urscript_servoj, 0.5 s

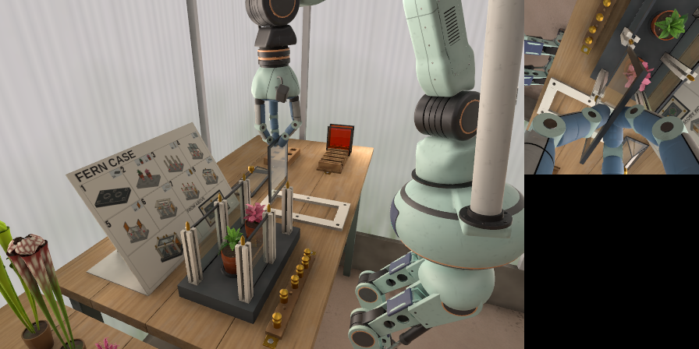R joints -47 11 97 -8 70 51, 313 313 305, -2 -5 -100, 100 -2 -2, 0, tips 0 -9 146, 5 5 146, -5 5 146. Torso joints 250. Base. Camera 99 879 504, 37 -83 -42, -92 -40 -2
servoj([-0.8163, 0.1843, 1.6880, -0.1473, 1.2134, 0.8861])
rq_move(255)
set_thumb([0.000, -0.009, 0.146])
set_index([0.005, 0.005, 0.146])
set_middle([-0.005, 0.005, 0.146])
set_torso([0.250])
set_base([0.000, 0.000, 0.0000])

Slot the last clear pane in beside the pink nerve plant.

servoj([-0.8125, 0.1984, 1.7152, -0.1483, 1.1700, 0.8881])
rq_move(219)
set_thumb([0.000, 0.012, 0.134])
set_index([-0.018, -0.011, 0.126])
set_middle([0.019, -0.011, 0.126])
